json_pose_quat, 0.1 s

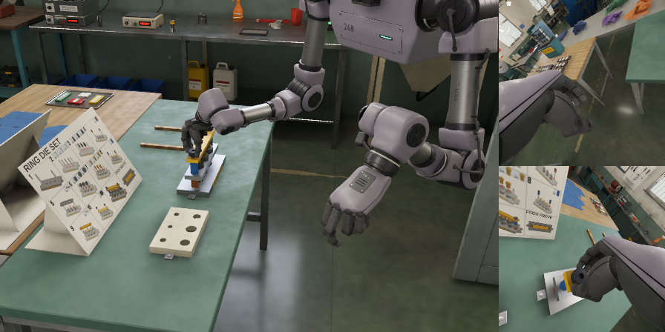R 359 -420 156, -1 -1 -100, 3 -100 1, 30, tips 15 24 124, 22 69 126, 5 70 126, -12 43 55, -28 40 51. L 439 311 314, 0 0 -100, -100 0 0, 36, tips 15 -21 124, 23 -72 125, 5 -72 126, -11 -40 66, -27 -37 59. Base. Camera 1027 812 869, -51 -71 -48, -81 58 2
{"right": {"position": [0.359, -0.420, 0.156], "rotation": [0.003, 1.000, 0.015, -0.004], "gripper": 0.030, "thumb": [0.015, 0.024, 0.124], "index": [0.022, 0.069, 0.126], "middle": [0.005, 0.070, 0.126], "ring": [-0.012, 0.043, 0.055], "little": [-0.028, 0.040, 0.051]}, "left": {"position": [0.439, 0.311, 0.314], "rotation": [0.001, 0.708, -0.707, -0.002], "gripper": 0.036, "thumb": [0.015, -0.021, 0.124], "index": [0.023, -0.072, 0.125], "middle": [0.005, -0.072, 0.126], "ring": [-0.011, -0.040, 0.066], "little": [-0.027, -0.037, 0.059]}, "base": [0.000, 0.000, 0.000]}

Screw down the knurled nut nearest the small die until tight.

{"right": {"position": [0.358, -0.420, 0.156], "rotation": [0.003, 0.964, 0.267, 0.001], "gripper": 0.041, "thumb": [0.015, 0.018, 0.124], "index": [0.023, 0.075, 0.126], "middle": [0.005, 0.075, 0.126], "ring": [-0.012, 0.042, 0.059], "little": [-0.028, 0.039, 0.054]}}
